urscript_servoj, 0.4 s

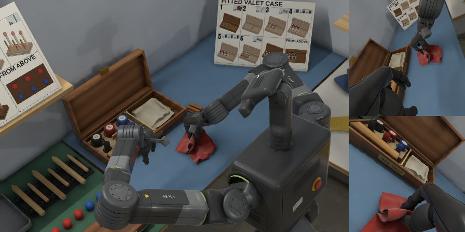R joints 89 37 -95 122 43 -85 92, 458 -97 47, 1 -1 -100, 100 -4 1, 0, tips 14 34 125, 24 47 125, 6 48 125, -10 41 56, -22 41 51. L joints 139 54 -130 118 -65 41 173, 431 158 183, 0 0 -100, -53 85 0, 43, tips 15 -18 124, 24 -76 125, 6 -76 125, -10 -40 66, -21 -40 59. Torso joints 230. Base. Camera -484 926 1496, 51 -51 -69, -73 -68 -5
servoj([1.5487, 0.6514, -1.6628, 2.1371, 0.7431, -1.4883, 1.5974]) # right
rq_move(255) # right
set_thumb([0.014, 0.034, 0.125]) # right
set_index([0.024, 0.047, 0.125]) # right
set_middle([0.006, 0.048, 0.125]) # right
set_ring([-0.010, 0.041, 0.056]) # right
set_little([-0.022, 0.041, 0.051]) # right
servoj([2.4343, 0.9477, -2.2646, 2.0680, -1.1359, 0.7085, 3.0130]) # left
rq_move(141) # left
set_thumb([0.015, -0.018, 0.124]) # left
set_index([0.024, -0.076, 0.125]) # left
set_middle([0.006, -0.076, 0.125]) # left
set_ring([-0.010, -0.040, 0.066]) # left
set_little([-0.021, -0.040, 0.059]) # left
set_torso([0.230])
set_base([0.000, 0.000, 0.0000])

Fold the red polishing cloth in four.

servoj([1.6284, 0.6623, -1.6151, 2.1512, 0.8525, -1.5162, 1.5557]) # right
set_thumb([0.018, 0.066, 0.111]) # right
set_index([0.019, 0.034, 0.118]) # right
set_middle([0.004, 0.035, 0.117]) # right
set_ring([-0.010, 0.043, 0.055]) # right
set_little([-0.021, 0.041, 0.051]) # right
servoj([2.4306, 0.9466, -2.2663, 2.0672, -1.1377, 0.7053, 3.0125]) # left
rq_move(140) # left
set_index([0.023, -0.076, 0.125]) # left
set_torso([0.231])
